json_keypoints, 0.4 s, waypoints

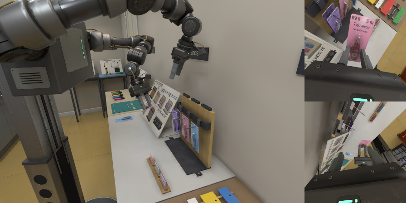R 559 28 399, -30 17 -94, -48 -88 -1, 72. L 417 68 231, 33 -40 -85, -76 -64 0, 32. Base. Camera 448 -710 543, 0 94 -34, 100 -2 -5
{"right": {"points": [595.2, 7.6, 512.0, 581.3, 68.5, 399.7, 537.2, -12.2, 399.0]}, "left": {"points": [376.6, 115.8, 333.2, 396.8, 51.1, 230.8, 436.5, 84.5, 230.7]}, "base": [0.0, 0.0, 0.000]}

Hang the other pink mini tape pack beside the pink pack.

{"right": {"points": [593.7, -110.6, 532.0, 596.2, -25.0, 436.2, 517.2, -72.4, 436.1]}, "left": {"points": [460.1, 103.0, 393.6, 464.6, 17.2, 306.5, 509.2, 32.4, 306.6]}, "base": [0.2, 0.0, 0.000]}
